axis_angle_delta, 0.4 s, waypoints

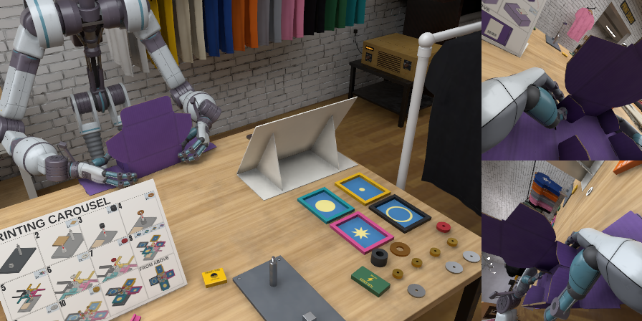R 626 -106 43, -6 100 -1, 98 6 -20, 119, tips 22 -31 142, 30 146 143, 6 144 145. L 673 100 37, 6 -91 -40, -99 -9 5, 7, tips 22 -48 149, 30 -74 152, 6 -77 152. Base. Camera 2092 -444 907, -74 43 -52, 52 85 -4

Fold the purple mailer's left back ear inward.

right position: 0.1 0.2 -0.7; rotation: 0.99 -0.17 0.03 4.1; thumb: 0.0 0.0 0.0; index: 0.1 -0.1 0.0; middle: -0.3 0.1 0.0
left position: 0.5 -1.4 0.1; rotation: -0.08 0.04 -1.00 2.3; gripper: 0.0; thumb: 0.2 -0.9 -0.3; index: 0.0 1.4 -0.3; middle: 0.1 0.9 -0.2
base: 0.0 0.0 0.0
